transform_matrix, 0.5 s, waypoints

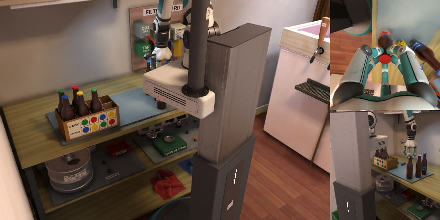R 416 -160 217, 0 0 -100, 49 -87 0, 24, tips 0 -20 147, 19 -6 147, 12 17 147, -12 16 147, -18 -6 148. Base. Camera -579 899 888, 57 -63 -52, -73 -68 1
matrix: 0.872 0.489 -0.004 0.416 0.489 -0.872 0.003 -0.160 -0.002 -0.004 -1.000 0.217; gripper: 0.024; thumb: 0.000 -0.020 0.147; index: 0.019 -0.006 0.147; middle: 0.012 0.017 0.147; ring: -0.012 0.016 0.147; little: -0.018 -0.006 0.148
base: 0.000 0.000 0.000

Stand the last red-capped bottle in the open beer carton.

matrix: 0.872 0.489 -0.003 0.417 0.489 -0.872 0.003 -0.158 -0.002 -0.004 -1.000 0.224; gripper: 0.007; thumb: 0.000 -0.006 0.140; index: 0.004 -0.001 0.139; middle: 0.001 0.002 0.137; ring: -0.002 0.002 0.138; little: -0.001 -0.001 0.138
